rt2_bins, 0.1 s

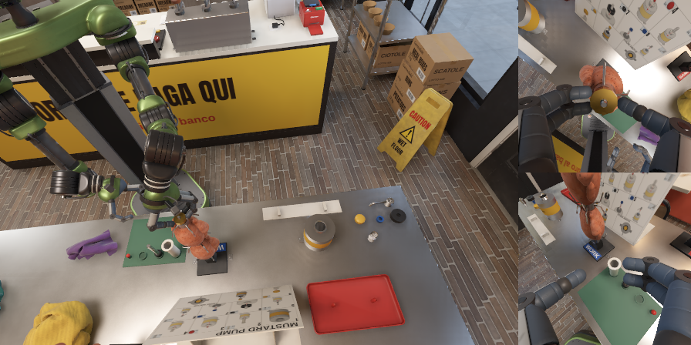R 578 -86 1064, 76 21 -61, 26 -97 0, 46, tips 0 -32 130, 12 31 130, -12 31 130. L 783 8 1184, 20 1 -98, 1 -100 -1, 31, tips 0 24 127, 12 -24 129, -12 -23 129. Base. Camera 1184 22 1830, -47 32 -82, 65 75 -8

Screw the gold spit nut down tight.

0 128 128 128 128 128 128 162 128 128 128 128 128 128 128 128 128 128 128 128 128 128 132 216 128 127 128 128 129 128 128 129 128 128 128 128
